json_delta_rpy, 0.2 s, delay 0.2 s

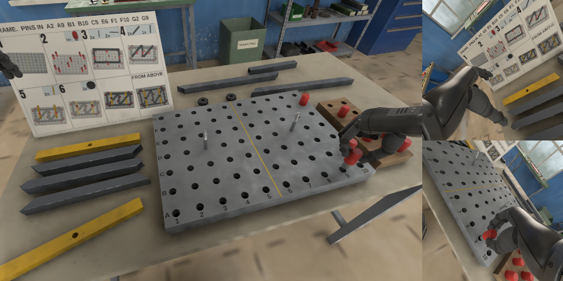R 407 -315 98, 0 0 -100, 71 71 0, 16, tips 14 31 124, 23 62 125, 7 62 125, -10 43 55, -22 42 51. L 458 388 233, 0 0 -100, -96 -29 0, 96, tips 15 12 123, 23 -106 124, 6 -106 125, -10 -41 66, -22 -39 60. Base. Head 0 41. Camera 140 0 441, 67 0 -74, 0 -100 0

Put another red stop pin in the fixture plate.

{"right": {"position": {"x": 0.4, "y": -0.4, "z": -6.8}, "grip": 0.02, "thumb": {"thumb_x": 1.0, "thumb_y": 0.0, "thumb_z": -0.1}}}
